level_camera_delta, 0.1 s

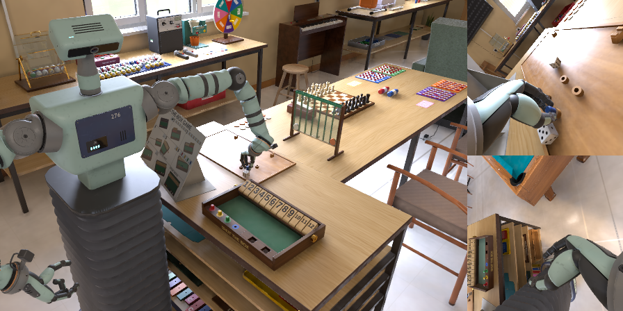R -376 712 665, 44 27 86, 31 85 -43, 28, tips 13 11 104, 13 67 105, 5 37 62. L 74 939 1530, 0 100 0, 67 0 -74, 10, tips 13 -27 104, 20 -50 106, 5 -50 105. Base. Camera 973, 1 50 87, 100 -1 0

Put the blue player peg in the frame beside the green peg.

R500500500500500500501t500500500i500500500m500500500 L500500500500500500490t500496499i499503499m500502499
